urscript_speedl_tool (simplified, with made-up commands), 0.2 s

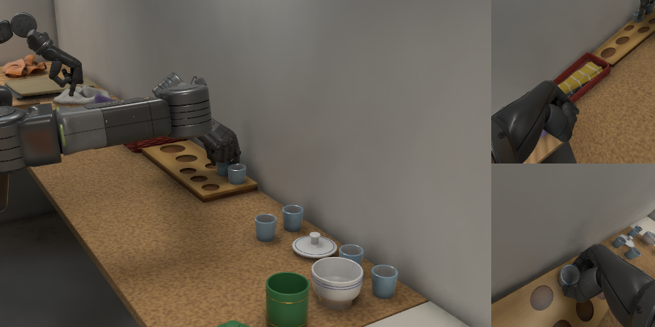R -52 551 1463, 12 96 24, 89 0 -45, 24, tips 16 19 124, 15 71 126, 6 45 63, -10 42 56, -22 41 51. L -506 450 1773, 4 99 -10, -94 0 -34, 0, tips 21 -44 81, 17 -48 125, 6 -43 74, -10 -40 66, -22 -39 60. Base. Camera 602, 0 35 94, 100 0 0

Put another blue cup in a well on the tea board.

right: speedl(in_tool([0.004, 0.002, -0.005, 0.00, 0.00, 0.00]), a=5)
right: rq_move(231)
right: set_thumb([0.000, 0.000, 0.000])
right: set_index([0.000, 0.000, 0.000])
right: set_middle([0.000, 0.000, 0.000])
right: set_ring([0.000, 0.000, 0.000])
right: set_little([0.000, 0.000, 0.000])
left: speedl(in_tool([0.000, 0.000, 0.000, 0.00, 0.00, 0.00]), a=5)
left: rq_move(255)
left: set_thumb([0.000, 0.000, 0.000])
left: set_index([0.000, 0.000, 0.000])
left: set_middle([0.000, 0.000, 0.000])
left: set_ring([0.000, 0.000, 0.000])
left: set_little([0.000, 0.000, 0.000])
set_base([0.000, 0.000, 0.00])
